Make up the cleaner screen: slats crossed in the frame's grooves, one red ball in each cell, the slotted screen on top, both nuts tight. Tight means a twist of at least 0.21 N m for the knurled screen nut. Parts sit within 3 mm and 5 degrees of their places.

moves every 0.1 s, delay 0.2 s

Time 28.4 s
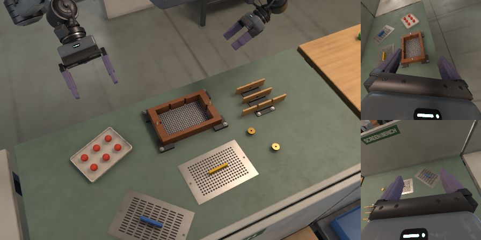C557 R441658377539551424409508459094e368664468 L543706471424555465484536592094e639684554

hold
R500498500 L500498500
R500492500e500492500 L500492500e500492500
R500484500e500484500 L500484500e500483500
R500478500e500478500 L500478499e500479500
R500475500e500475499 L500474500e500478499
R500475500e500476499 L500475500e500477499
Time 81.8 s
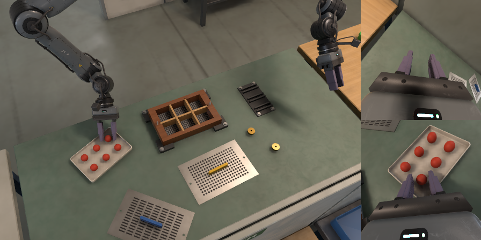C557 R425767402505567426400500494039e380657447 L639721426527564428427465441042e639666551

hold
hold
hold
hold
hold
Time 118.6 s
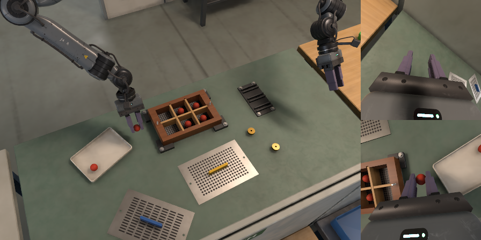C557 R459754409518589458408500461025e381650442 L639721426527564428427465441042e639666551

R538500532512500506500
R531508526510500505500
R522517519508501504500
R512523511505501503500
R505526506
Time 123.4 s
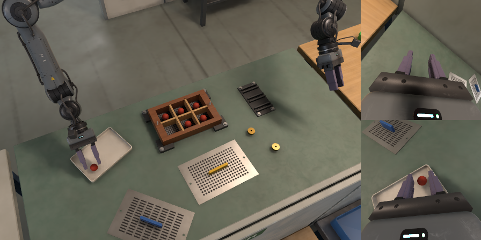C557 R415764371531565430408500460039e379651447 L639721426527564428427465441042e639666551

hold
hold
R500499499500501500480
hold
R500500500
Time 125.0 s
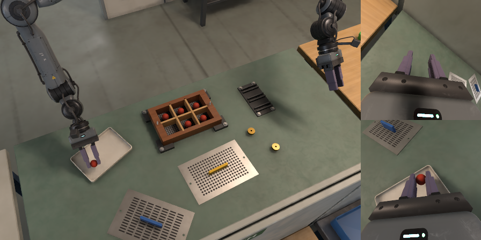C557 R419758373529567432408499460026e375644449 L639721426527564428427465441042e639666551

R546497525511500505500
R547498526512500505500
R546498526512500505500
R545498526511500505500
R545498526511500505500
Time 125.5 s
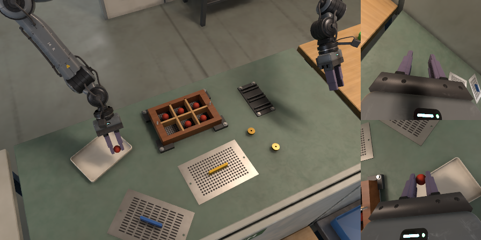C557 R443755386523581447408500461025e377645446 L639721426527564428427465441042e639666551

R546498526511500505500e524518474
R546497526512500505500e531519469
R545497525512500505500
R545498526511500505500
R544500526511500505500
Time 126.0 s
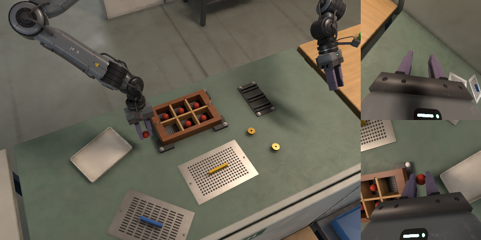C557 R468753400516592465408500460025e391655432 L639721426527564428427465441042e639666551

R536509521509501505500
R525517514506501504500
R513524509504500502500
R505526505
R502525502
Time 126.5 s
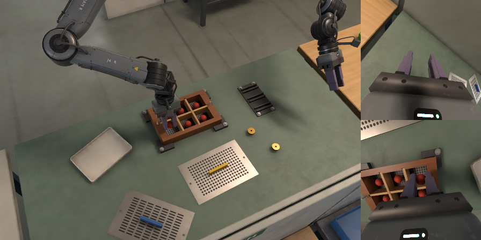C557 R487757410508598480408499460025e411666422 L639721426527564428427465441042e639666551

R501522500500500499510
R500513500500500499505
R499503500500500500500
hold
hold
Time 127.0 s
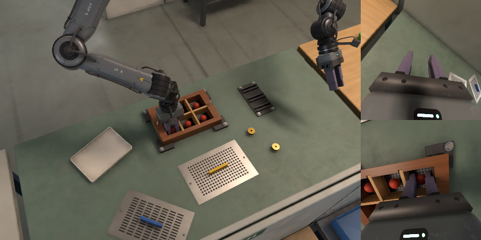C557 R488768411508598481408500460025e412670423 L639721426527564428427465441042e639666551

hold
R500500500
hold
hold
R500496500
R500491500
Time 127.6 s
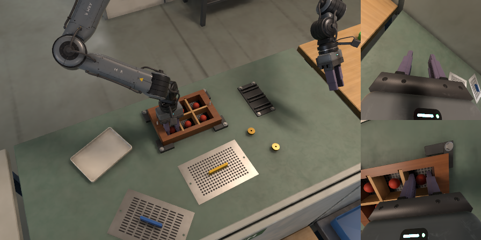C557 R488768411508598481408500460030e412670423 L639721426527564428427465441042e639666551

R501482500e499490495
R500474499
R497472490498497499500
R493475480496494498500
R489482468494490497500
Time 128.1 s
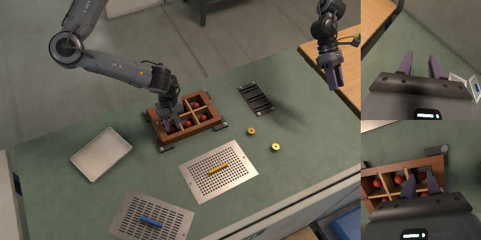C557 R487757409509597479409500458030e410665422 L639721426527564428427465441042e639665551

R486490457492487495500
R484496453491486493500
R484497453491485493500
R485497453491485493500
R485496452491485492500
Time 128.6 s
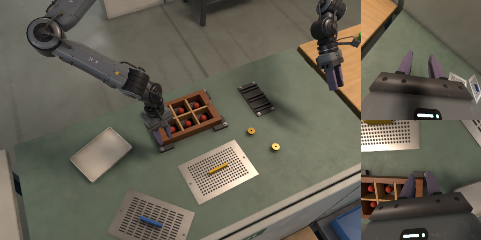C557 R479752387524592470421500438030e396656428 L639721426527564428427465441042e639665551

R484496453492485491500
R484497454492485490500
R485497454493485490500
R485497454493485490500
R485496454494485490500
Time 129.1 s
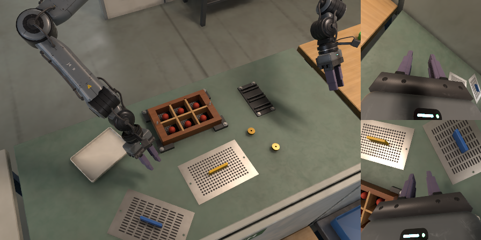C557 R470750362548581467442500418030e392654431 L639721426527564428427465441042e639665551

R485496457495486490500
R489496465496489491500
R492498475497492494500
R496500487499496497500
hold
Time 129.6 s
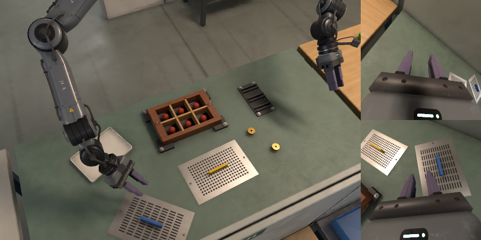C557 R463748341567569473463500407030e402658424 L639721426527564428427465441042e639666551

R500500501500500500500
hold
hold
hold
B504499500
R500500500 B516497500
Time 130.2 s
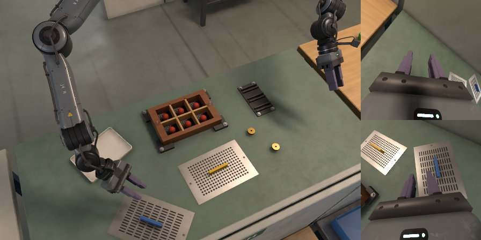C557 R463748340568568474464500407030e403658424 L639721426527564428427465441042e639665551

B531495500
B539493500
B536494500
B524496500
hold
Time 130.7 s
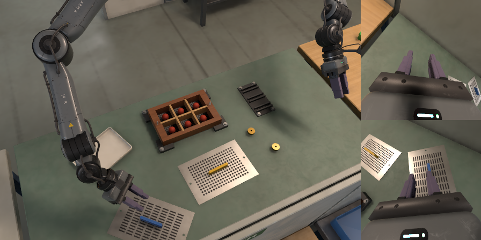C557 R466747326568568474464500407030e407658408 L642721412527564428427465441042e643665536

hold
hold
hold
hold
hold
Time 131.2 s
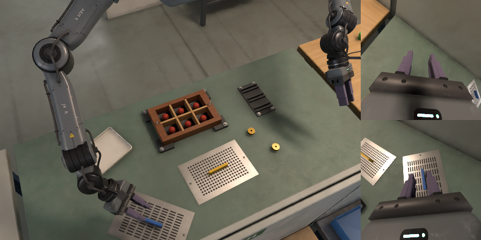C557 R467748323568569474464500407030e407658407 L643721409527564428427465441042e643665534

hold
hold
R506512498
R511525496
R512532496
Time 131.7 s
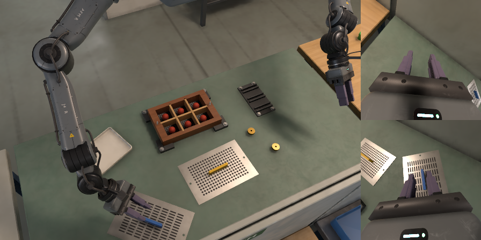C557 R467748323568568474464500407030e409660406 L643721409527564428427465441042e643665534

R508532497
R503528499
R501523500
R500513500
hold
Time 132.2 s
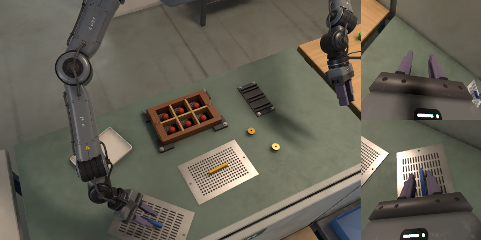C557 R472764321568568474464500407030e423670403 L643721409527564428427465441042e643666534

R499500499
R499500499500500500470
hold
hold
hold
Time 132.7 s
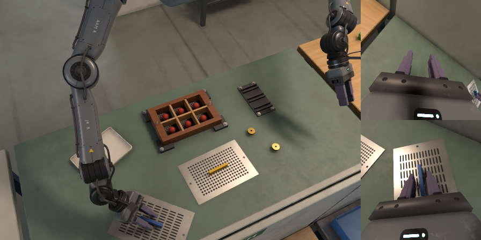C557 R471766321568568474464500407030e424671403 L643721409527564428427465441042e643665534

hold
hold
hold
hold
hold
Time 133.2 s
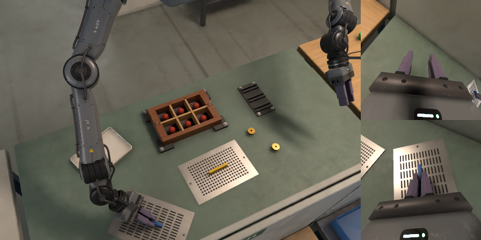C557 R471766321568568474464500407010e424671403 L643721409527564428427465441042e643665534

hold
R500489501
R501477502
R502470505499499500500
R505470513500496500500
R510476527500493499500
R514483538500491499500
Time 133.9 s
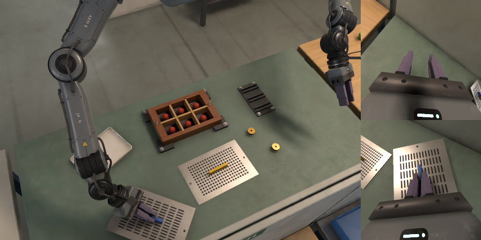C557 R473755324568569476466500406010e413663405 L643721409527564428427465441042e643665534

R516491546500489500500
R518496548500488500500
R518498549501488499500
R518498549501489499500
R517497549500489500500
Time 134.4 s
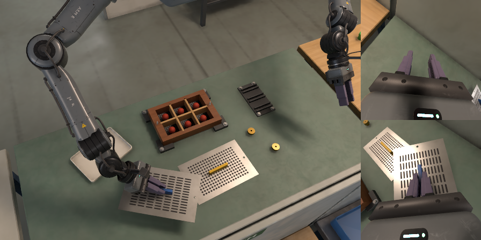C557 R482751349572569490486500401010e401657411 L643721409527564428427465441042e643665534

R517497549500488500500
R517498549500488499500
R518498550500488499500
R517498549500488500500
R517497548501488500500
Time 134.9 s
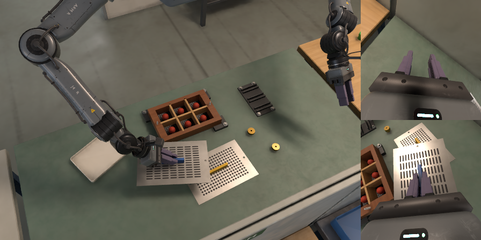C557 R493750376573568505508499400010e397655414 L643721409527564428427465441042e643665534

R517497549501489500500
R517498549500489500500
R517498549500488499500
R516497547500489499500
R513497538500491500500
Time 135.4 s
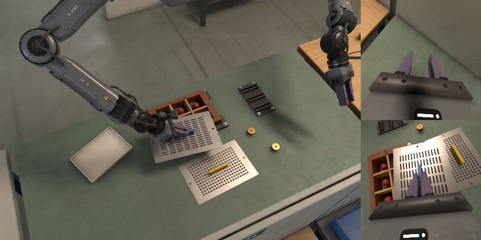C557 R503749403570569521530500405010e398657414 L643721409527564428427465441042e643666534

R509498527501493500500
R504499513
R501499504500499500500
hold
hold
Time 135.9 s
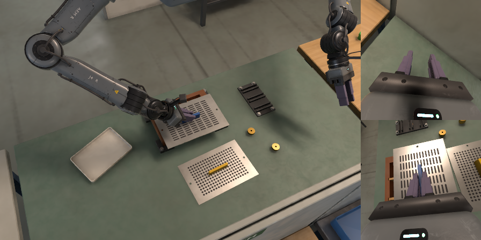C557 R507748416567569529540500408010e399659413 L643721409527564428427465441042e643665534

hold
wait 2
R494501512
R489503524
R487503528
R488502524501500499500
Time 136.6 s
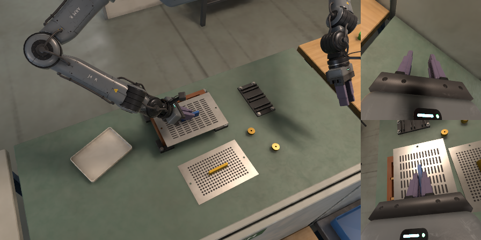C557 R505749421567569529540500408010e397658415 L643721409527564428427465441042e643665534

R493501513
hold
hold
hold
R500500500
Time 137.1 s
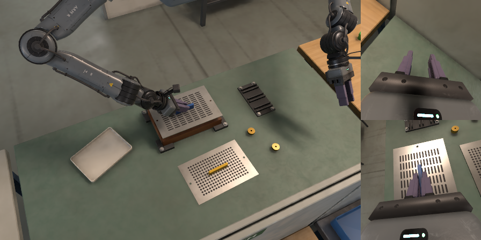C557 R502750428567568529540500408010e394658418 L643721409527564428427465441042e643665534

R500502500
R500504500
R500505500e503500497
R499505500
R499504499
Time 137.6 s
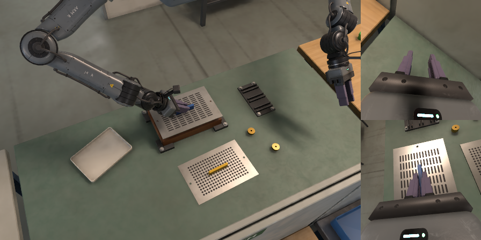C557 R502752428567568529540500408010e395659417 L643721409527564428427465441042e643665534

R500504500
R500504500
R500504500
R499505500
R500505500499500500520
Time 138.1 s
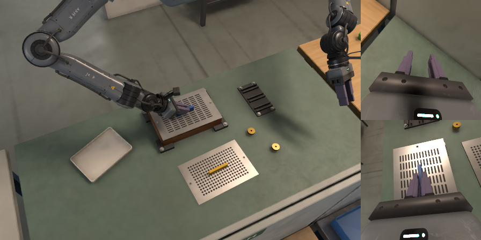C557 R502754428567568529540500408010e396660416 L643721409527564428427465441042e643665534

R500503500
R500501500500500500500
hold
hold
hold
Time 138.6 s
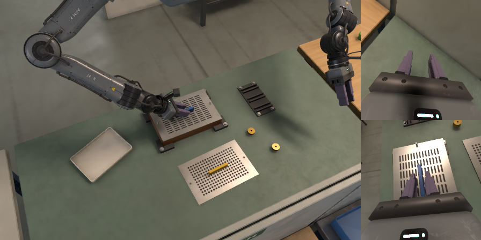C557 R502756428567568529540500408030e397660416 L643721409527564428427465441042e643665534

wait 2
R502489500500500501500
R506479499499500502512
R518481495497501506500
R531488491496503510500
R542498490495503513500
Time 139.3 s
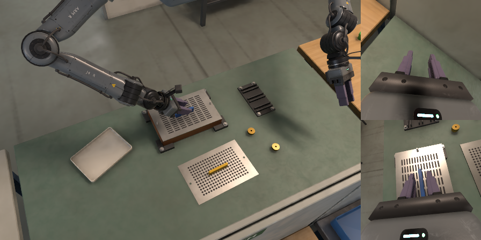C557 R505749427564572527539500408030e397659415 L643721409527564428427465441042e643665534

R546507489494503515500
R547510488493503515500
R547509488493504515500
R547509488494504516500e582505479
R547510488495503516500
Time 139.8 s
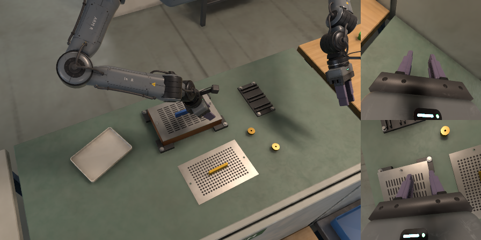C557 R530752420544589515533500406042e429668400 L643721409527564428427465441042e643666534

R546509488494503516500
R545509490494504517500
R546509490495504517500
R545508490495503515500
R536505492496502512500
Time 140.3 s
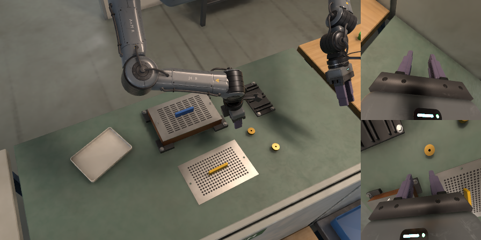C557 R556758413514599504526500403042e477666399 L643721409527564428427465441042e643665534

R524504495497502509500
R512502497498501505500
hold
hold
R499501500500500500500
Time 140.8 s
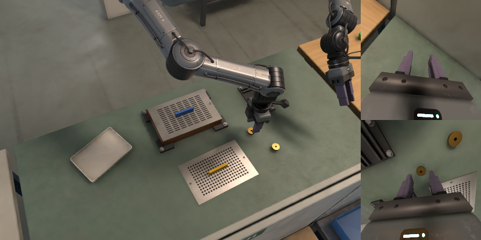C557 R567759410500600500523500403042e499664409 L643721409527564428427465441042e643665534

hold
R500500500
hold
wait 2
R500508500
R500515500
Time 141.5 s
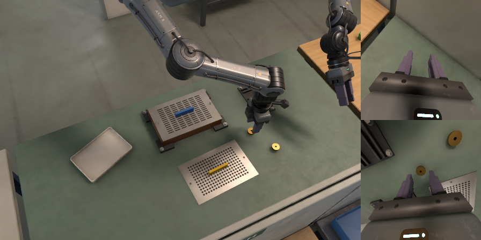C557 R567759410500600500523500403042e499664409 L643721409527564428427465441042e643665534

R500518500
R500517500
R500516500
R500514500
R500508500
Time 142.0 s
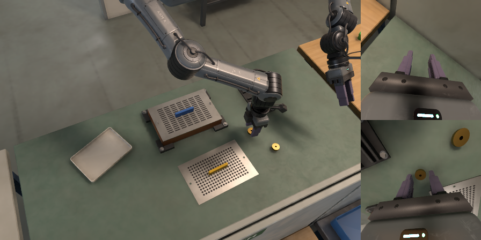C557 R567767410500600500523500403042e501668412 L643721409527564428427465441042e643665534

hold
R500500500
R500500500500500500478
hold
hold
hold
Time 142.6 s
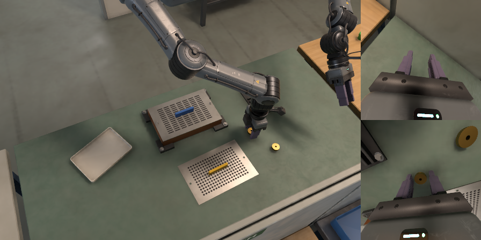C557 R567770410500600500523500403042e501669413 L643721409527564428427465441042e643665534

hold
hold
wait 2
R500488500 L498505489502497502500
R499476500 L496510478505493503500
R494470497 L493514467507490505500
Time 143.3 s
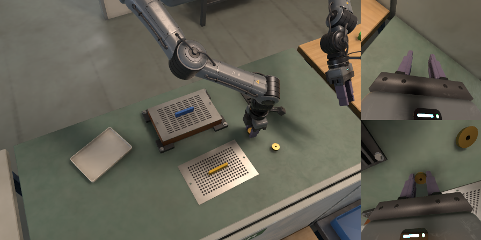C557 R567770411500600500523500403029e501668412 L643722409528565429428465440042e643668532

R488471499500499500500e486484481 L491517464509488507500
R474477501500496500500e476481475 L487518466509487507500
R460484501500495500500e467479472 L485518469509487507500
R451491502501494501500e460484474 L482519473510488508500
R449495502501493501500e457492479 L480519477509488508500
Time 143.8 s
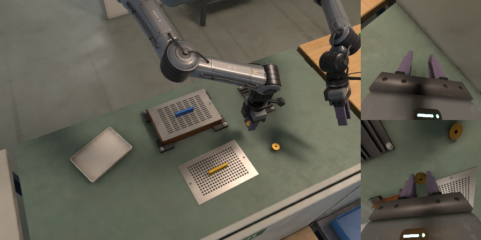C557 R559755411501600499527499404029e489658400 L638730391533577446446468422042e631683503

R448497503501493500500e454494482 L479519482509488508500
R448497503501494500500e454495486 L476519486509488508500
R448496502500494501500 L473519490509488509500
R448496502500493501500 L471519494509488509500
R449497502500493500500 L469518499509489510500
